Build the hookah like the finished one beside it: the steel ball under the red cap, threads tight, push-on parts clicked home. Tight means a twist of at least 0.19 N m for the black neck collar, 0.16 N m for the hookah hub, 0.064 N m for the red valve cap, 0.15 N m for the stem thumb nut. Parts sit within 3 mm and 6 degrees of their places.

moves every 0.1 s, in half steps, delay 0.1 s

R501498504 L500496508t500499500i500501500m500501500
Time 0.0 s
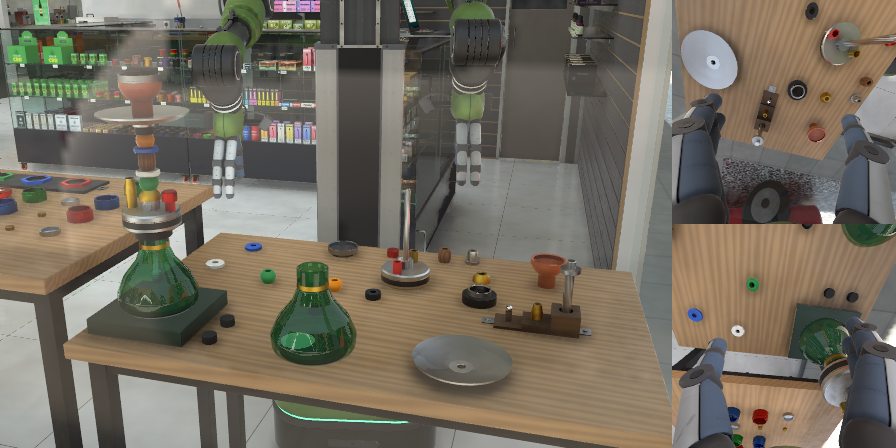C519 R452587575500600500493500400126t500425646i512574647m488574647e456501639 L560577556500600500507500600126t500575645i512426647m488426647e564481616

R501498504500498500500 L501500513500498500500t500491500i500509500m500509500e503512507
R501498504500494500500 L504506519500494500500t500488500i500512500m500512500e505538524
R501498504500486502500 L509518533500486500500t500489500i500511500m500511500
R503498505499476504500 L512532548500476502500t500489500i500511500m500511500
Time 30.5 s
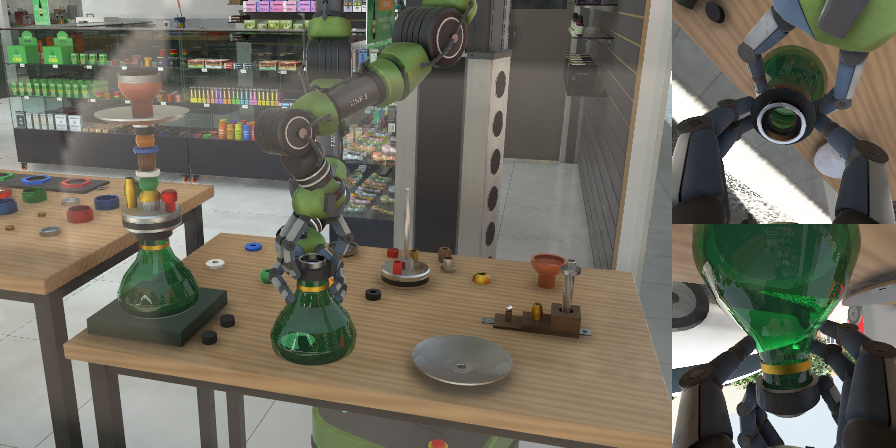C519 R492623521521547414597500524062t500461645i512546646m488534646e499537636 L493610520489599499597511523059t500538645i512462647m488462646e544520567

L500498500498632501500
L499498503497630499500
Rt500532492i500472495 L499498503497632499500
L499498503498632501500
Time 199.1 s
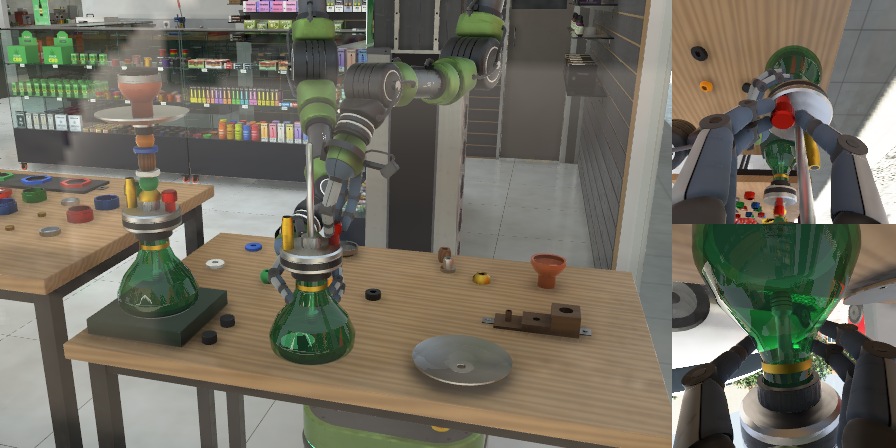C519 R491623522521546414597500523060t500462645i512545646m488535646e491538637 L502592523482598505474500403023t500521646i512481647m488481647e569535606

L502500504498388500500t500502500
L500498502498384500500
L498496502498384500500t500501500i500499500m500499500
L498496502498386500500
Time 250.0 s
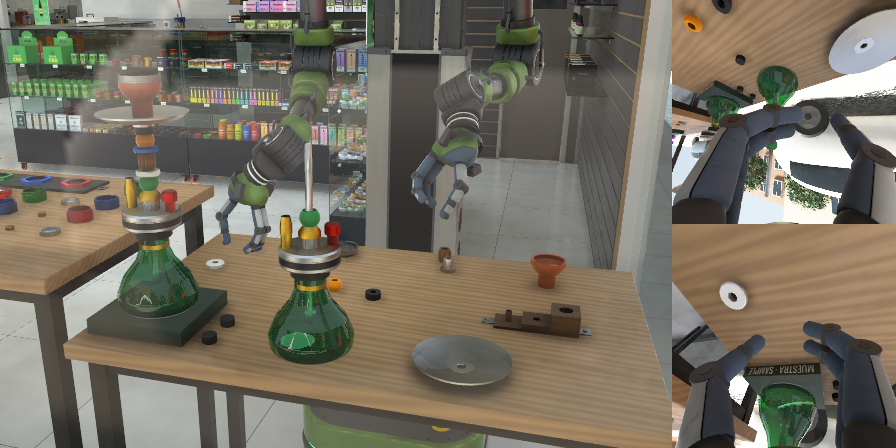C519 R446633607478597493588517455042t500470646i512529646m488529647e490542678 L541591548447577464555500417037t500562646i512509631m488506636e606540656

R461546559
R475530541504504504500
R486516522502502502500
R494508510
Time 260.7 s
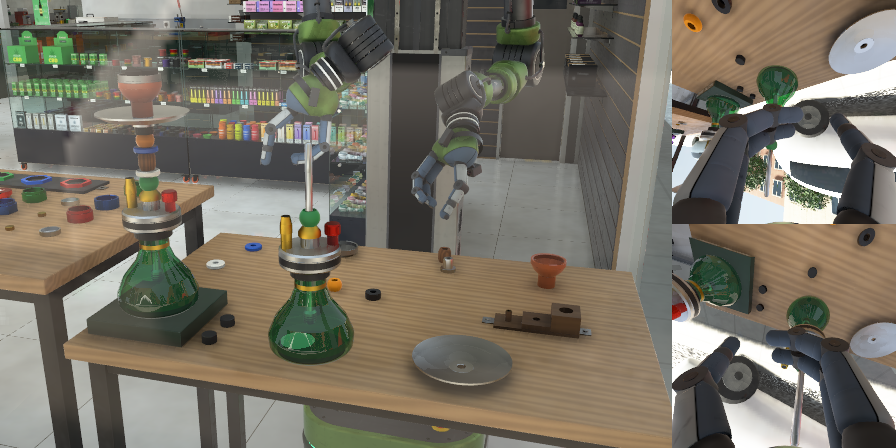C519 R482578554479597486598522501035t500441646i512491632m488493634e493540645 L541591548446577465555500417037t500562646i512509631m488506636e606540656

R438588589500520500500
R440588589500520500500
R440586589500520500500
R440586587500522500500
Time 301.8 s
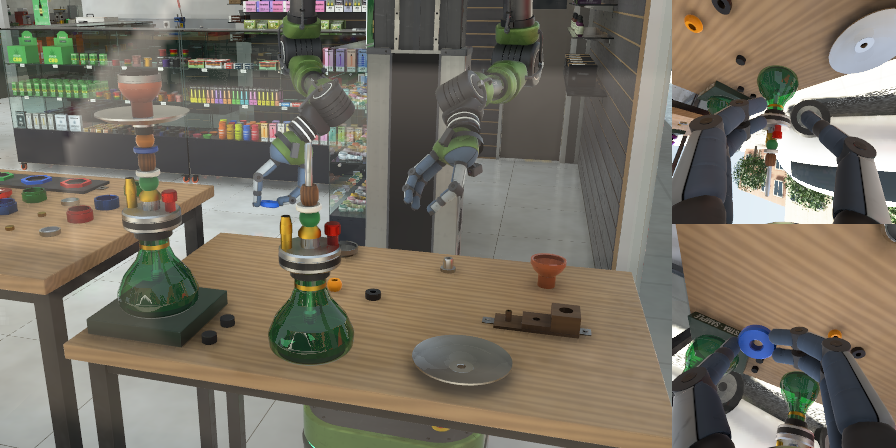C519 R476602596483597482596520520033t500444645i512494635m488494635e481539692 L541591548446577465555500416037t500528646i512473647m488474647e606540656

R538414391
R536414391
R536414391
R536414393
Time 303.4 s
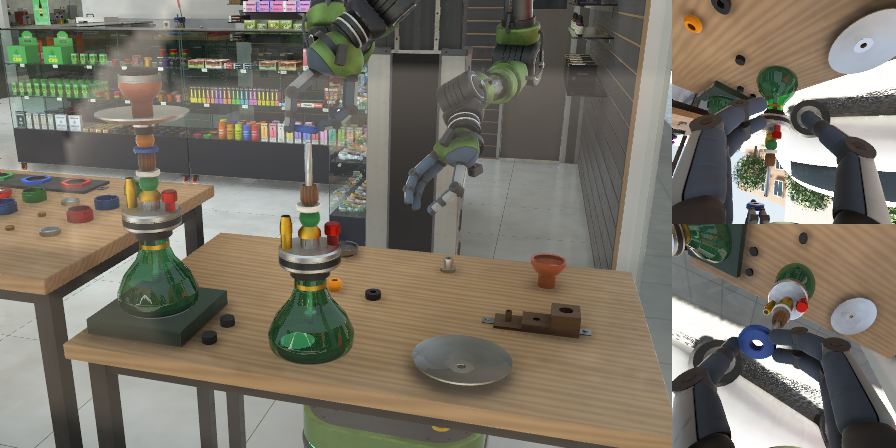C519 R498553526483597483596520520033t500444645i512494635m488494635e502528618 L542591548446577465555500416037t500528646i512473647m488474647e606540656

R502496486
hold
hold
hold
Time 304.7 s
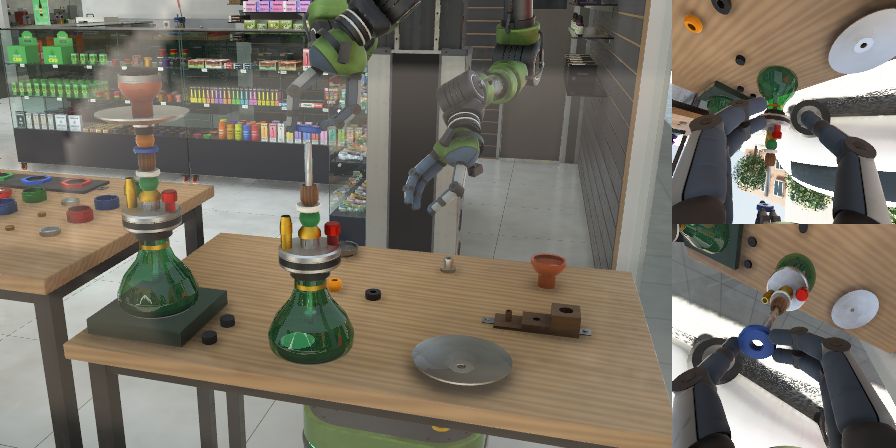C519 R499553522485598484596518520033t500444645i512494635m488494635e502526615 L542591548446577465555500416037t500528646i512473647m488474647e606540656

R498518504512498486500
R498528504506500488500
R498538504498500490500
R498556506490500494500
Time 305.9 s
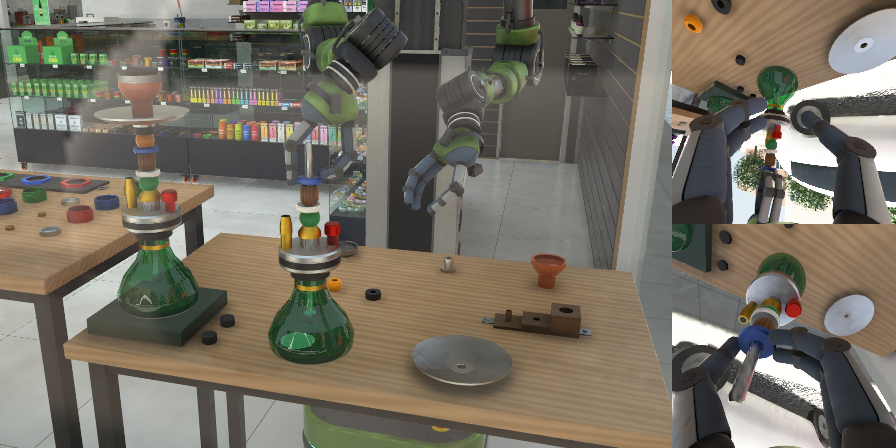C519 R499573523495598482597509521033t500444645i512494634m488494635e499530620 L541591548446577465555500416037t500528646i512473647m488474647e606540656

hold
Rt500497500i500499500m500499500
Ri500499500m500499500
Rt500496500i500501500m500500499
Rt500497500i500501500m500500499
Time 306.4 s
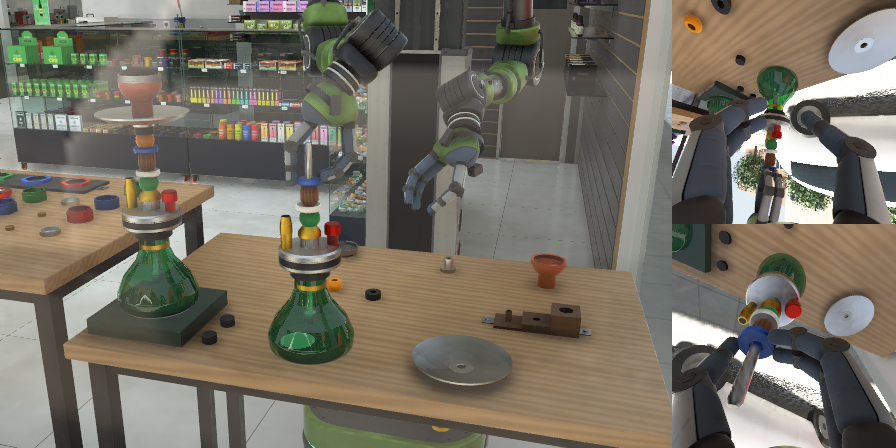C519 R499573523495598482597509521036t500441645i512493634m488494635e499530620 L542591548446577465555500416037t500528646i512473647m488474647e606540656

Rt500497500m500501500
Rm500500501
Rt500498500
Rt500498500
Rt500498500
Rt500498500
Rt500498500
Rt500498500
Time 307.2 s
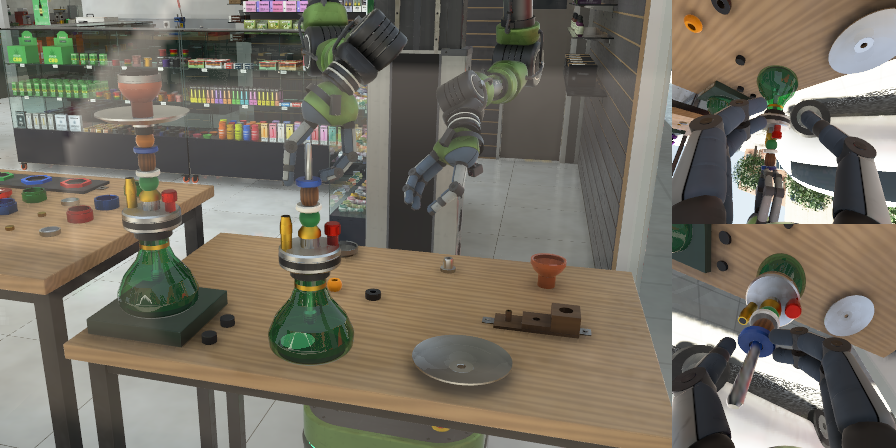C519 R499573523495598482597509521043t500434645i512494634m488494635e499530620 L541591548446577465555500416037t500528646i512473647m488474647e606540656

Rt500498500
hold
R500496502
R500492502
R500480504
R498466510
R496454522
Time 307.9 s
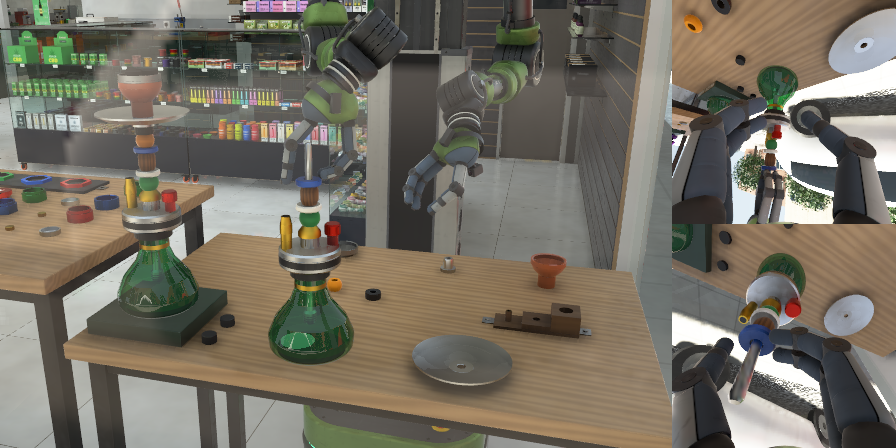C519 R499571523495598482597509521044t500433645i512494634m488494635e499530620 L541591548446577465555500416037t500528646i512473647m488474647e606540656

R491444540
R487444556
R483448566
R483458564
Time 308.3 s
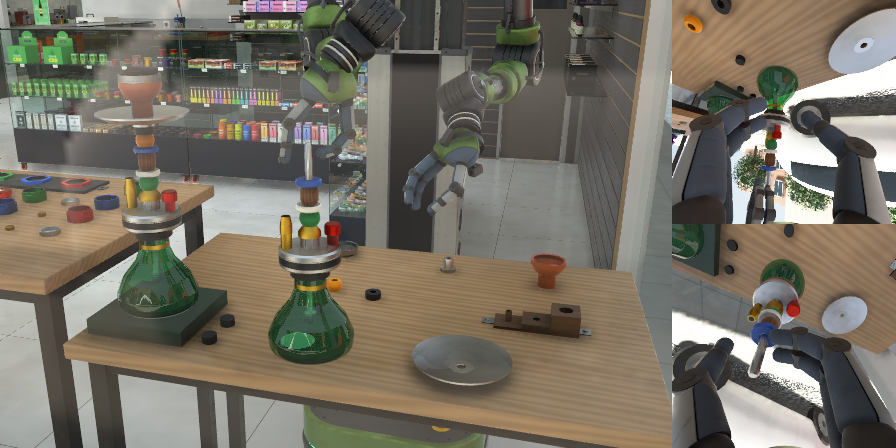C519 R497563530495598482597509521044t500433645i512494634m488494635e498533626 L542591548446577465555500416037t500528646i512473647m488474647e606540656

R485470552
R489482534
R494492518
hold
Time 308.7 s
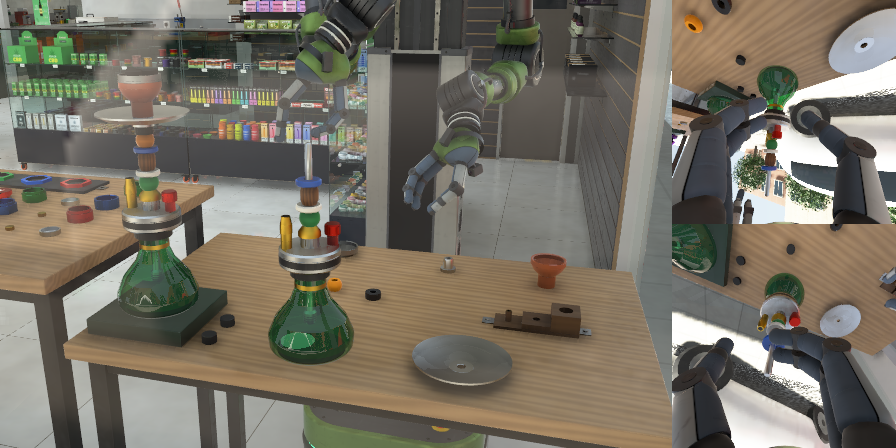C519 R495558538495598482597509521044t500433645i512494634m488494635e496535630 L541591548446577465555500416037t500528646i512473647m488474647e606540656

hold
hold
R500508508498498500500t500509500i500544512m500544511
R500520516498496498500t500512500
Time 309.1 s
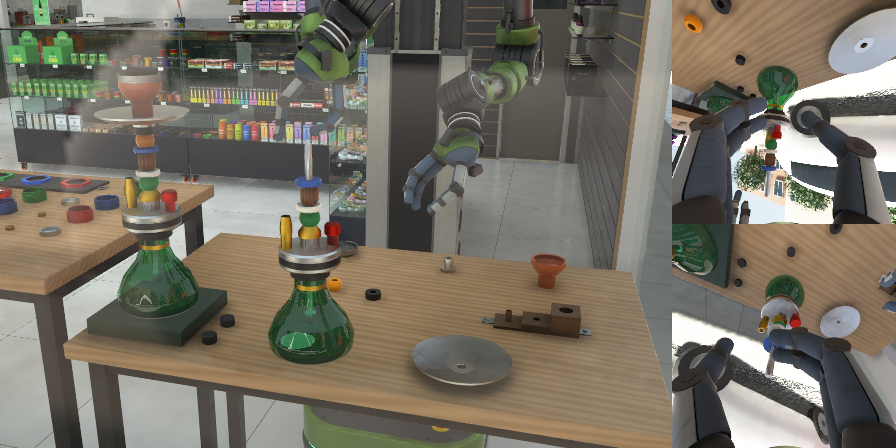C519 R495558538495598482597509521048t500435645i512500638m488500638e496535631 L541591548446577465555500416037t500528646i512473647m488474647e606540656

R503544530496492496500t500512500
R503564542494488494500t500512500
R503586556494486494500t500512500
R505598564492482492500t500512500
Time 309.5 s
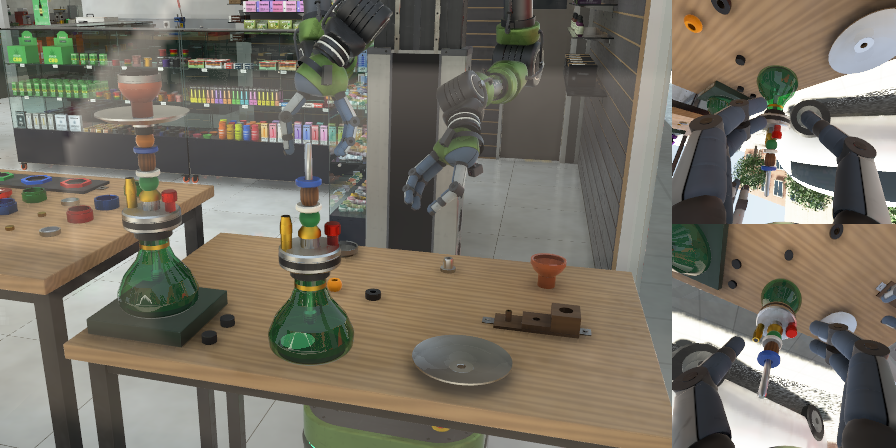C519 R496568544498598479596507527070t500451645i512537646m488537646e494539641 L541591548446577465555500416037t500528646i512473647m488474647e606540656

R505606570492480492500t500501500i500500501m500500501
R505608572492480490500t500509499i500492499m500492499
R505608572492480490500t500503500i500501500m500500501
R505610570492480488500t500505500i500501500m500501500
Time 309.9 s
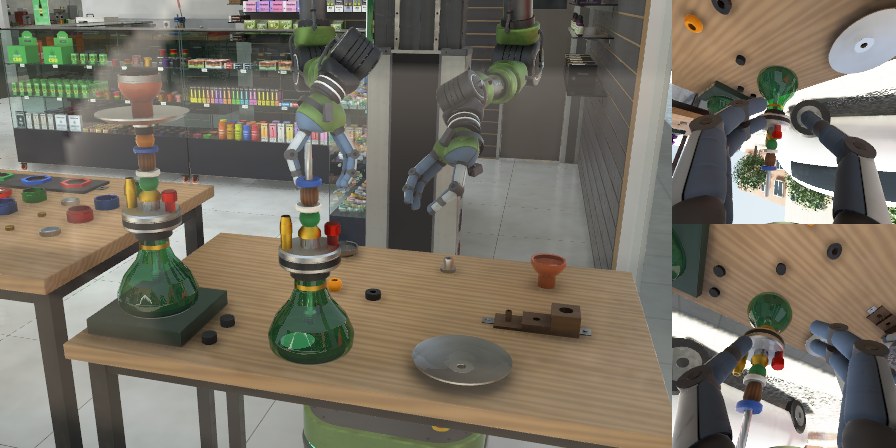C519 R497586555506597475593504537058t500459645i512534646m488534646e489542659 L541591548446577465555500416037t500528646i512473647m488474647e606540656

R505610570492480488500t500502500i500504500
R505610570492480488500i500502500m500502500
R505610572494480490500t500501500
R505610572494478490500
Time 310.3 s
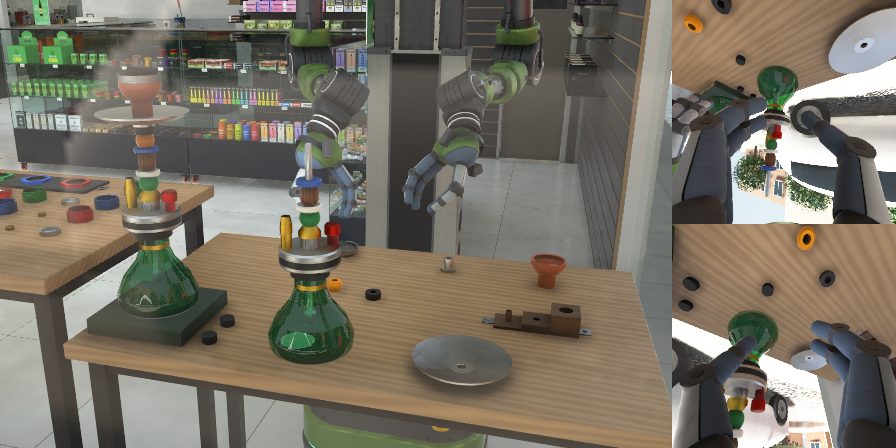C519 R498607568516595472587500550060t500461645i512538647m488537647e486543674 L541591548446577465555500416037t500528646i512473647m488474647e606540656

R505610570494478490500
R505608570494480488500
R505600564494482488500
R505588558494484490500
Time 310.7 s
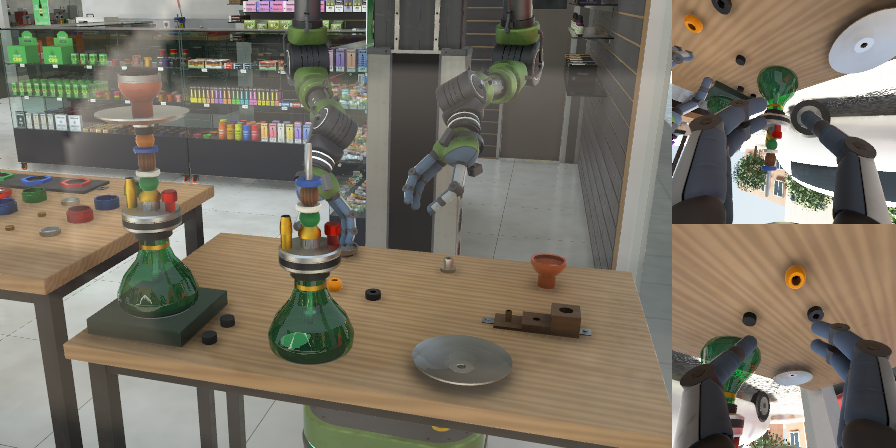C519 R499624578525593472581496558060t500461645i512538647m488537647e484541684 L541591548446577465555500416037t500528646i512473647m488474647e606540656

R503564542496486494500
R503542528
R502522514498496498500
R500512508500498498500
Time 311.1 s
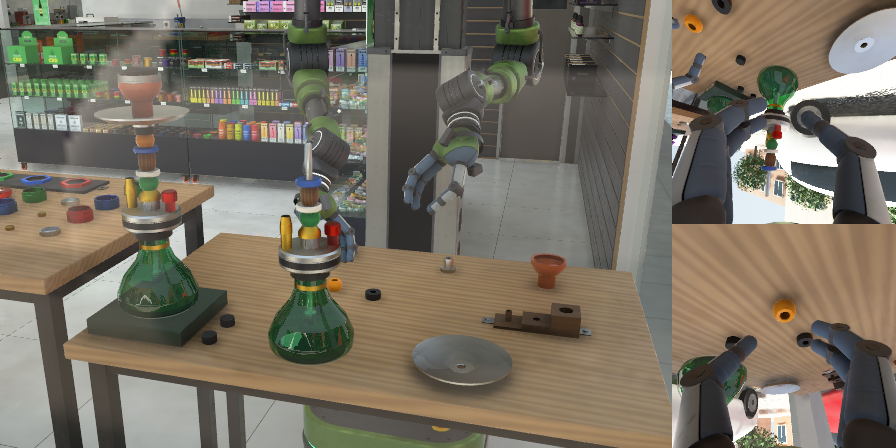C519 R500633584529591472577495563060t500461645i512538647m488537647e484541686 L541591548446577465555500416037t500528646i512473647m488474647e606540656

R500504504
hold
hold
R500500502
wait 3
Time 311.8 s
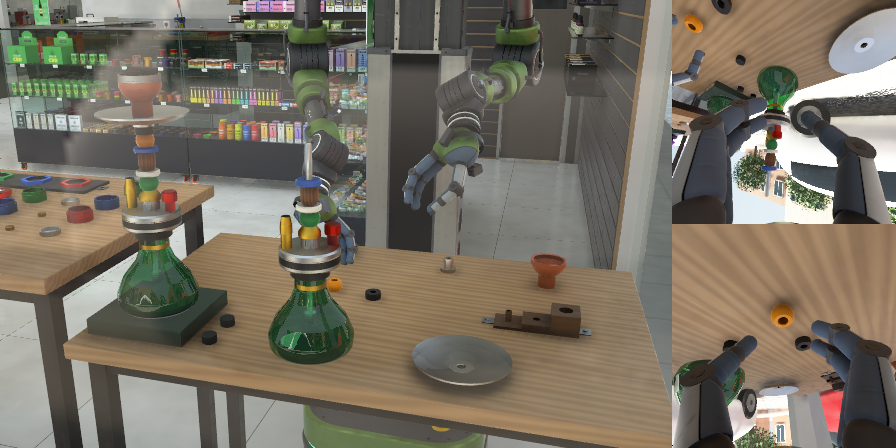C519 R500633584530591472577495564060t500461645i512538647m488537647e484541686 L541591548446577465555500416037t500528646i512473647m488474647e606540656

hold
R502500500
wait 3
R500506500t500504500i500496500m500496500
R500514500t500505500i500495500m500495500
R502528500t500505500m500495500
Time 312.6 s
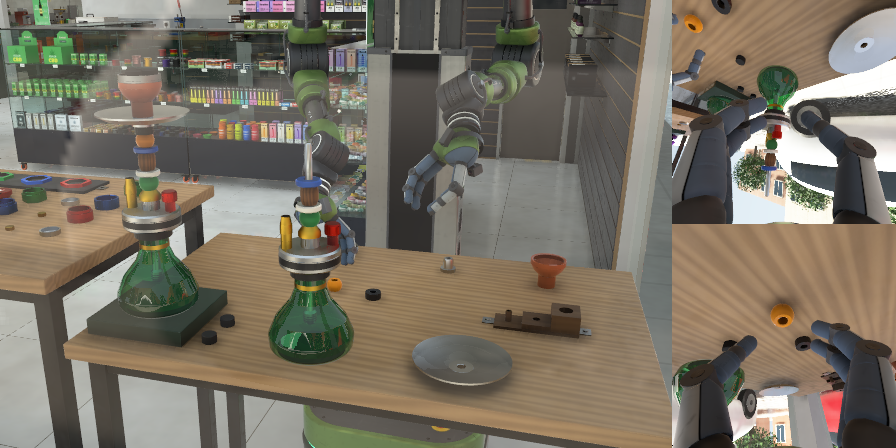C519 R500635584530591472577495564055t500463645i512535647m488535647e484541685 L541591548446577465555500416037t500528646i512473647m488474647e606540656

R502538500498500502500t500505500i500495500m500495500
R502542500t500505500i500495500m500495500
R502536502t500505500i500495500m500495500
R502524500t500505500i500495500m500495500
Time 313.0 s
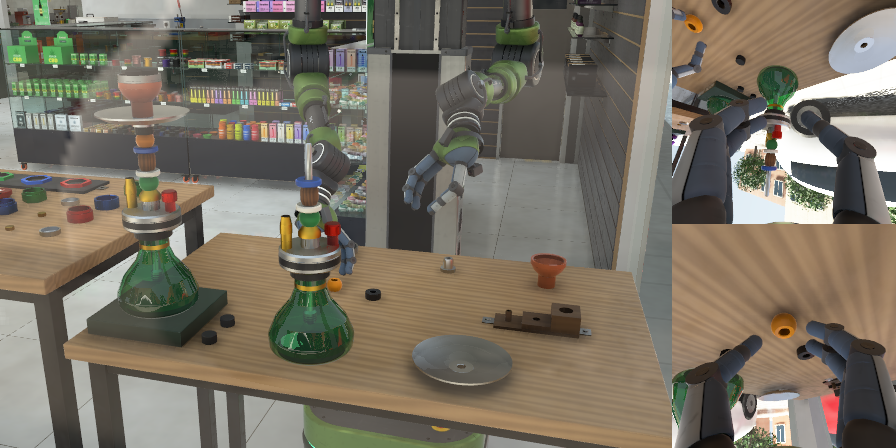C519 R500641584529591471577496564044t500469645i512530647m488530647e485542682 L541591548446577465555500416037t500528646i512473647m488474647e606540656

R500514500t500505500i500495500m500494500
Rt500505500i500495500m500494500
Rt500505500i500495500m500494500
R500500502t500505500i500495500m500494500
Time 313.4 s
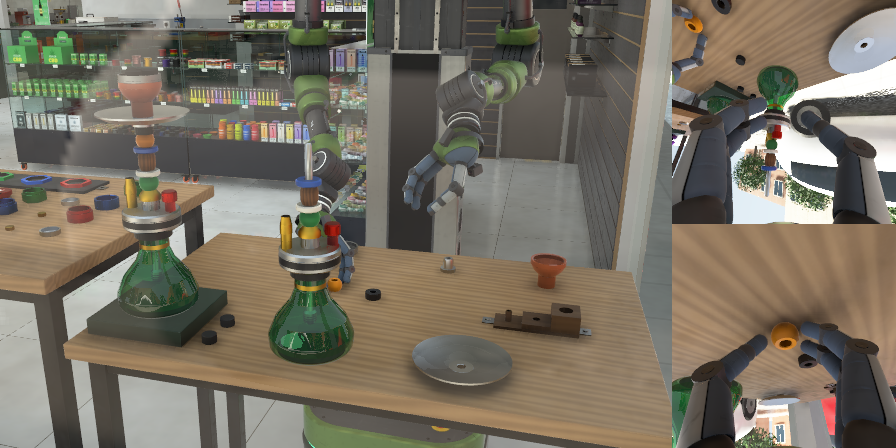C519 R500643584529591471577496564032t500475645i512524647m488523647e485542681 L541591548446577465555500416037t500528646i512473647m488474647e606540656

Rt500505500i500495500m500494500
Rt500505500i500495500m500494500
Rt500505500i500495500m500494500
Rt500501499i500499499m500498499
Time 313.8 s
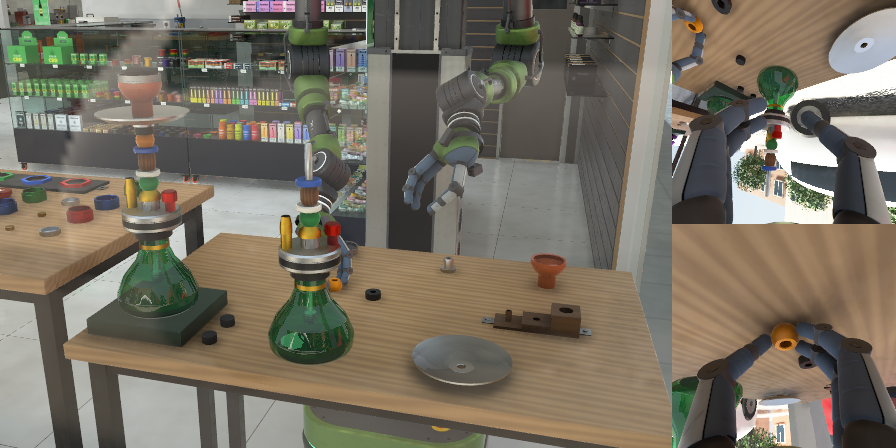C519 R500643584529591471577496564023t500479646i512521647m488518647e485542681 L541591548446577465555500416037t500528646i512473647m488474647e606540656

Rt500504498i500497498m500497498
R500498502t500508497i500494498m500495497
R500492500
R500480498
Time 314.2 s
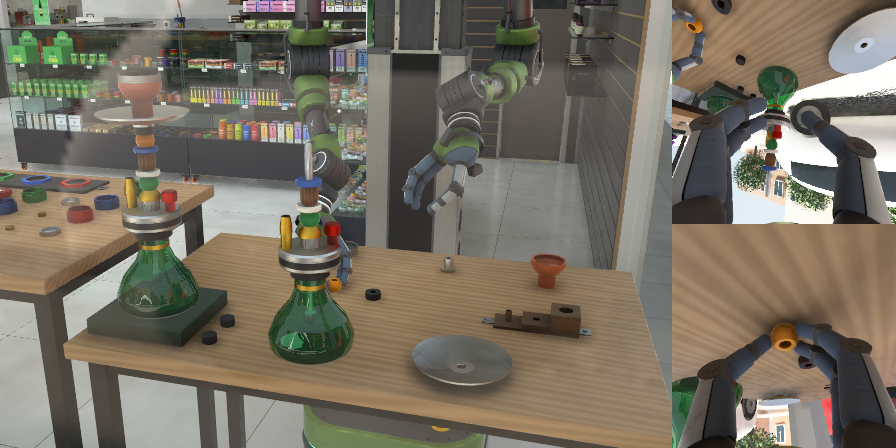C519 R500643584529591471577496564022t500479645i512520646m488517646e485542681 L541591548446577465555500416037t500528646i512473647m488474647e606540656

R500462494
R498440486
R495418474
R495400460
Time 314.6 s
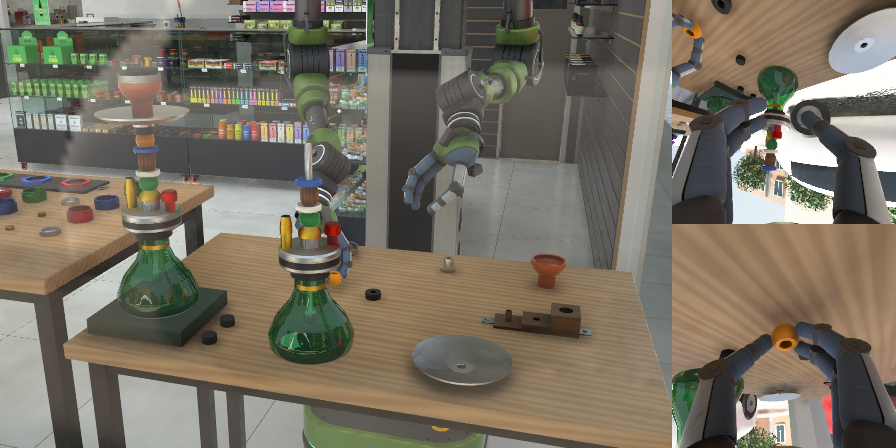C519 R500636582529591471577496564022t500480645i512521647m488518646e485541684 L541591548446577465555500416037t500528646i512473647m488474647e606540656

R493388450
R493382442
R491380440
R491380438
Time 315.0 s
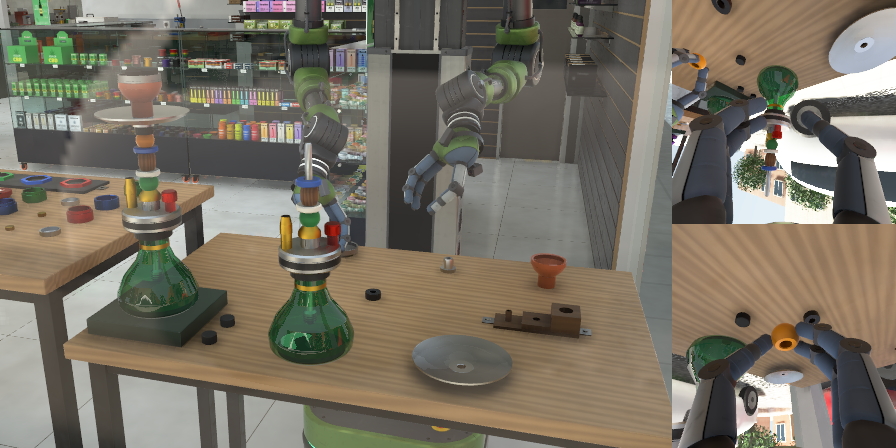C519 R498615572529591471577496564022t500480645i512521647m488518646e486542682 L541591548446577465555500416037t500528646i512473647m488474647e606540656

R491380438
R491380438
R491380440
R491380440
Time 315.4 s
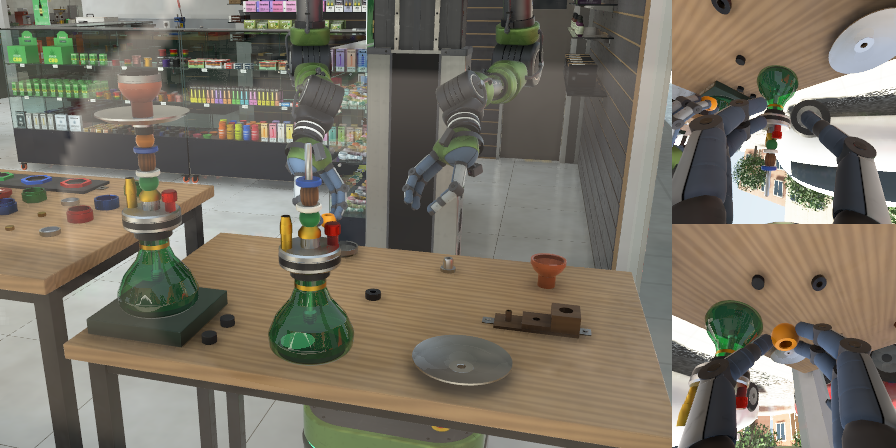C519 R497597563529591471577496564022t500480645i512521647m488518646e487543675 L541591548446577465555500416037t500528646i512473647m488474647e606540656

R491378440
R491378440
R491380440
R491382438
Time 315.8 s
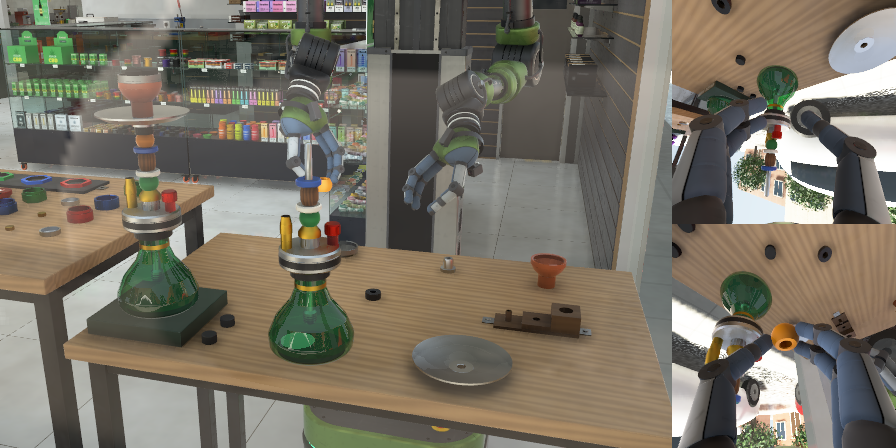C519 R495577552529591471577496564022t500480645i512521647m488518646e488543662 L541591548446577465555500416037t500528646i512473647m488474647e606540656

R491384432
R490392424
R488404414
R488424408
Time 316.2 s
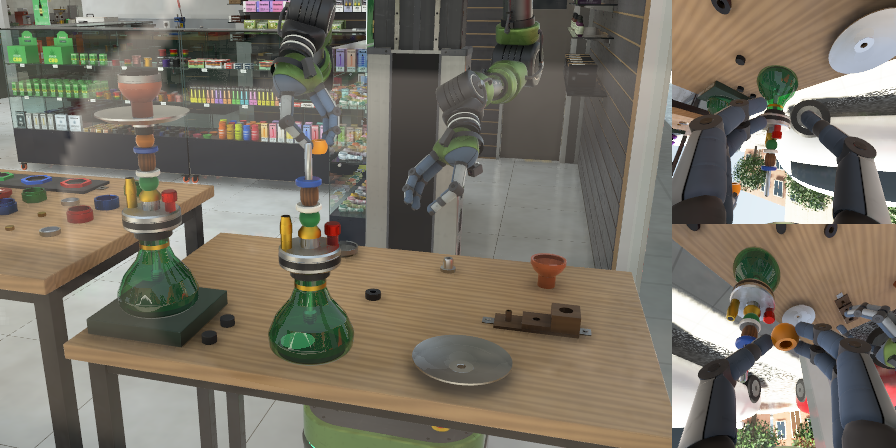C519 R494558540529591471577496564022t500480645i512521647m488518646e488540644 L541591548446577465555500416037t500528646i512473647m488474647e606540656

R486442408
R488462422
R491478444
R495488468
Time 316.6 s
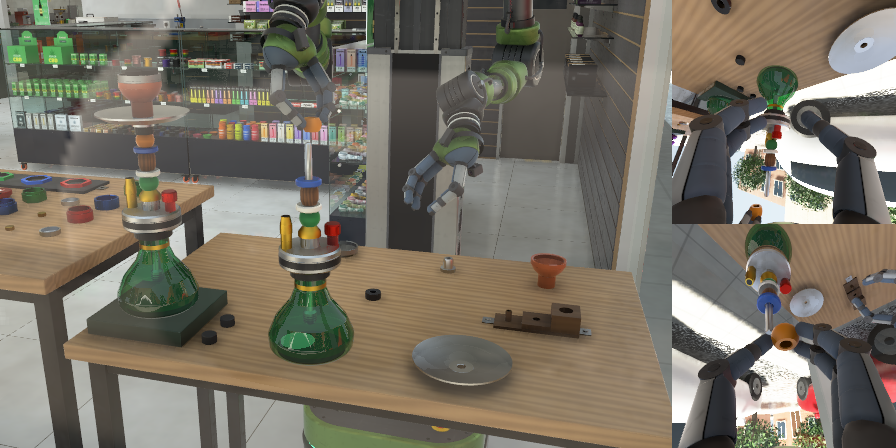C519 R491548525529591472577495564022t500480645i512521647m488518646e488535628 L541591548446577465555500416037t500528646i512473647m488474647e606540656

R498494484
hold
R500498498
hold
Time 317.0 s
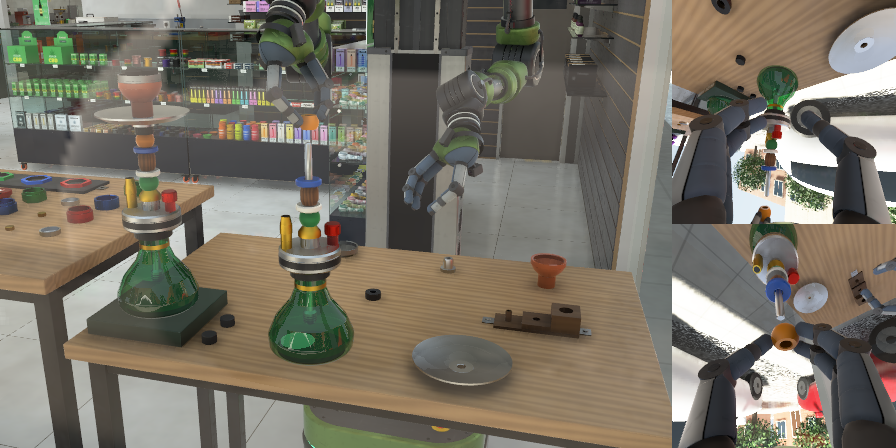C519 R491547522529591471577496564022t500480645i512521647m488518646e488534626 L541591548446577465555500416037t500528646i512473647m488474647e606540656

hold
R500500502
hold
hold
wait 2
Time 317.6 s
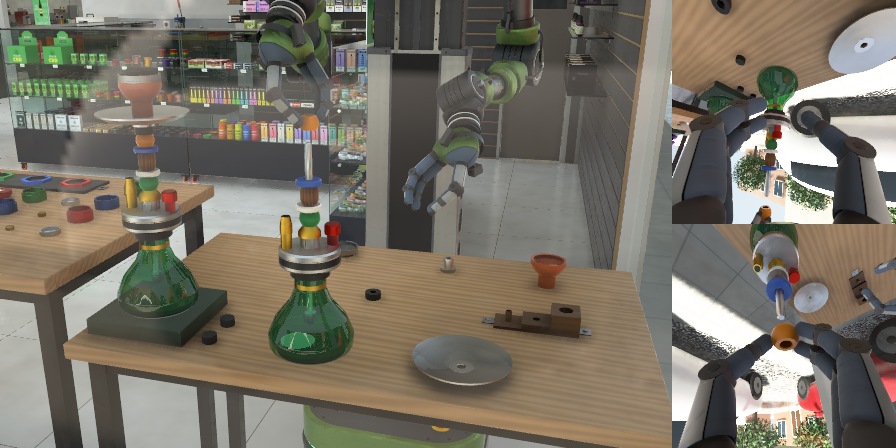C519 R491548521529591471577496564022t500480645i512521647m488518646e488534626 L541591548446577465555500416037t500528646i512473647m488474647e606540656

hold
R500498504
hold
Rt500506498i500493498m500495499
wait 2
R498504502
R498510500502500500500
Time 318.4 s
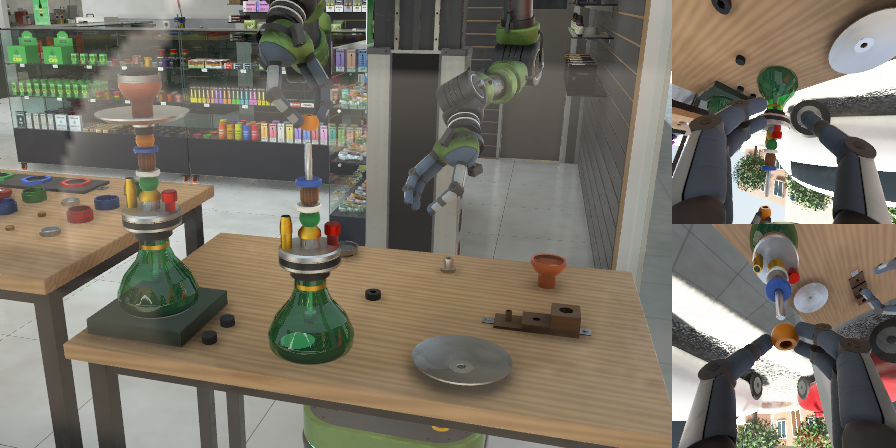C519 R491548521529591471577496564022t500480645i512520647m488518647e488534627 L541591548446577465555500416037t500528646i512473647m488474647e606540656

R498520500504500502500
R498528500504500502500
R498536500504498502500
R498542502
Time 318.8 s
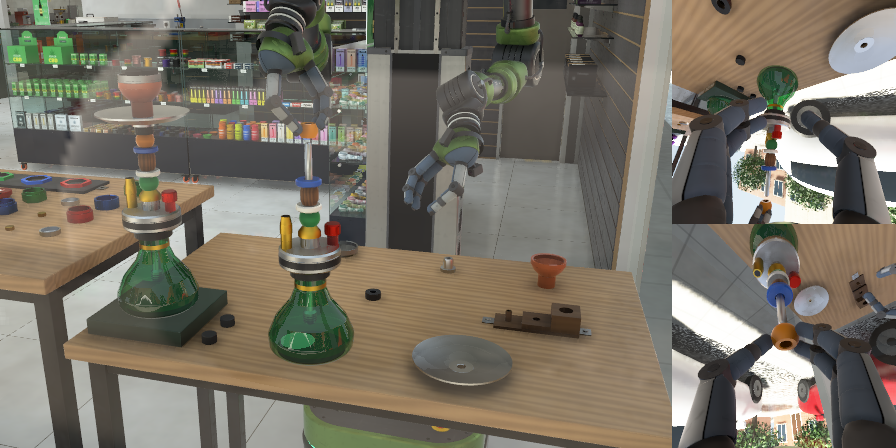C519 R491552521528592474577495564022t500480645i512520647m488518647e488534627 L541591548446577465555500416037t500528646i512473647m488474647e606540656

R500552502
R500562502
R500562502
R500554502
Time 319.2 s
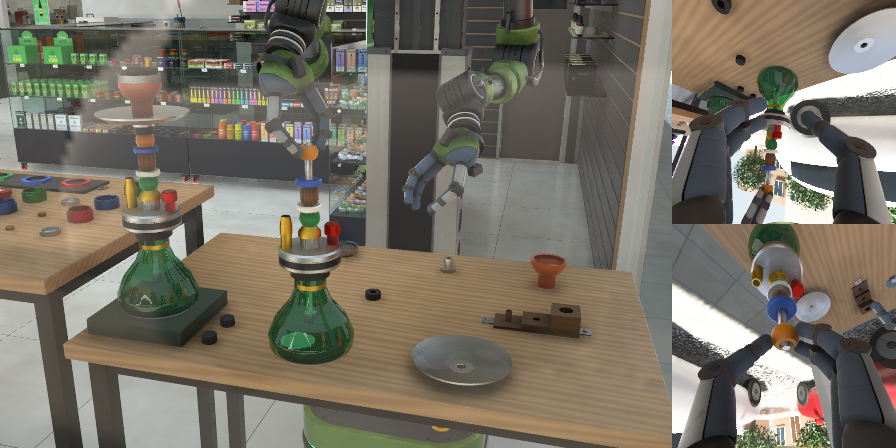C519 R491562521528592474576495564022t500480645i512520647m488518647e488535629 L541591548446577465555500416037t500528646i512473647m488474647e606540656

R500538504
R500522502
hold
hold
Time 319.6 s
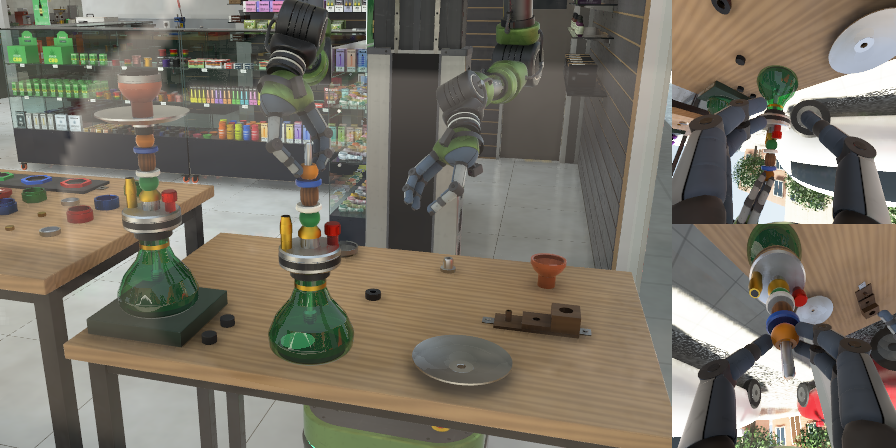C519 R491567521528592474576495564022t500480645i512520647m488518647e488536631 L541591548446577465555500416037t500528646i512473647m488474647e606540656

hold
Rt500505499i500495498m500497499 L496506506502498496500t500504500i500496500m500496500
Rt500502500i500498500m500499500 L492516512504494494500t500512500i500488500m500488500
R498494504t500499500i500501500m500501500 L482532520508490488500t500511500i500489500
R498486506t500498500i500502500m500502500 L475548529514486482500
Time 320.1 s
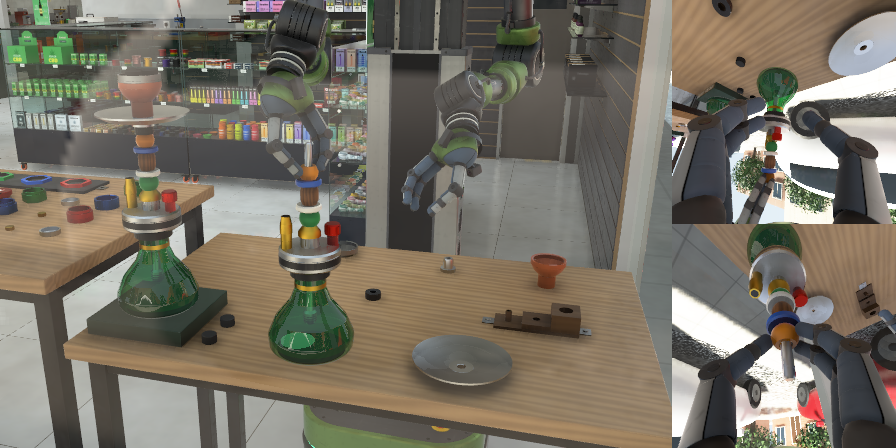C519 R491567521528592474576495564023t500479645i512521647m488518647e488536631 L541592549449578465556500417049t500534646i512467647m488468647e606540655

R492474510t500497500i500503500m500504500 L467562539518482476500
R486464518t500496500i500505500m500505500 L461574545523478472500
R475454533t500495500i500505500m500508500 L457580547525476471500
R465450549t500495500i500504500 L457582549527474471500
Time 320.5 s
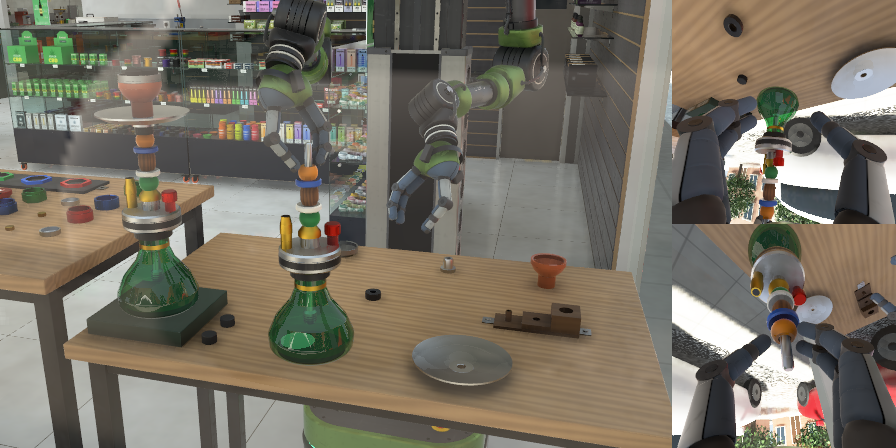C519 R489563523528592474576495564031t500476645i512525647m488522647e487536632 L535604555464588469565500424059t500539646i512462647m488462647e603542645

R451454567 L457582549527476471500
R444462583 L457580549529476471500
R438474597 L457582549529476473500
R438484603 L459580547532476475500
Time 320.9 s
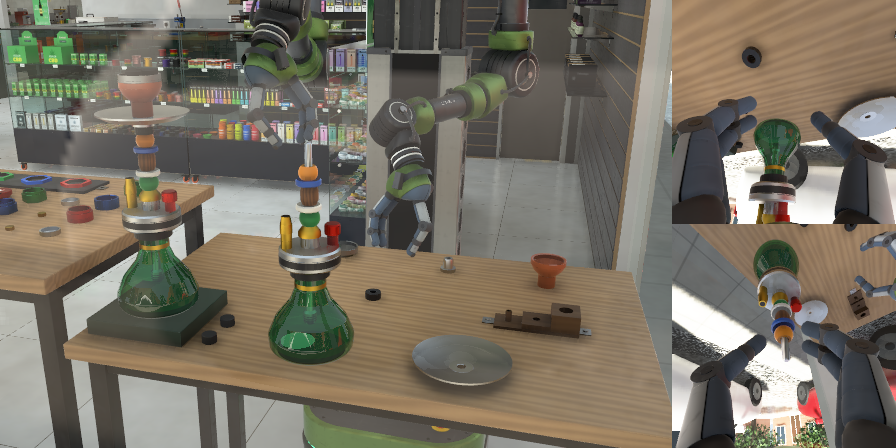C519 R480555536528592474576495564039t500471645i512527647m488527647e485539640 L528620564485597482577500436060t500539646i512462647m488462647e591543633

R444492601 L463574545530478477500
R450496591 L467564539528480481500
R463498571 L477548528520484488500
R477500550 L486530518514490492500
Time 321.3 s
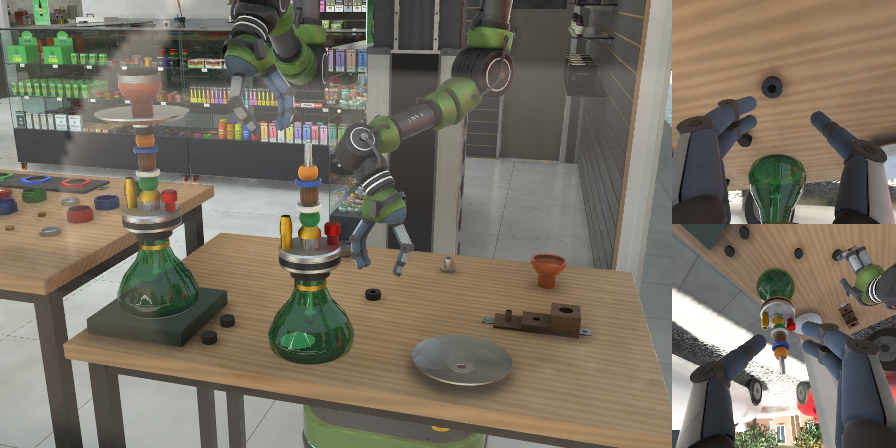C519 R471554550528592474576495564039t500471645i512527647m488527647e484542653 L522631571497600495583500445060t500539646i512462647m488462647e575541624

R489500528 L494516510
L498508506504498498500
L500504504
hold
